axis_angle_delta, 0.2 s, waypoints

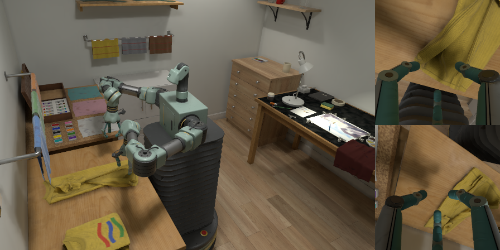R 395 -163 960, 14 -1 -99, 2 100 -1, 50, tips 0 -33 147, 29 17 147, -28 16 147. L 371 84 893, 10 -6 -99, 79 -60 11, 79, tips 0 48 146, 41 -24 146, -41 -24 146. Base. Camera 642 1219 1822, -41 -76 -50, -89 45 4

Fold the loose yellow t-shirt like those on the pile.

right position: 0.0 0.0 0.0; gripper: 5.0; thumb: 0.0 -0.1 0.1; index: 0.0 0.0 0.0; middle: 0.0 0.0 0.0
left position: 1.7 3.8 0.1; rotation: 0.87 -0.24 -0.44 6.3; gripper: 8.0; thumb: 0.0 0.0 0.0; index: 0.0 0.0 0.0; middle: 0.0 0.0 0.0
base: 0.0 0.0 0.0
